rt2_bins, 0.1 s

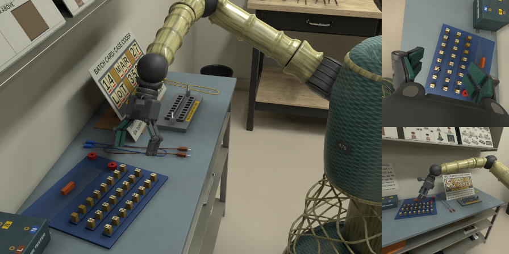R 835 -206 175, 43 29 -85, 55 -83 0, 96. Base. Camera 1295 830 939, -45 -72 -52, -85 53 1

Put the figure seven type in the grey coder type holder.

0 138 129 120 128 128 128 126 128 128 128
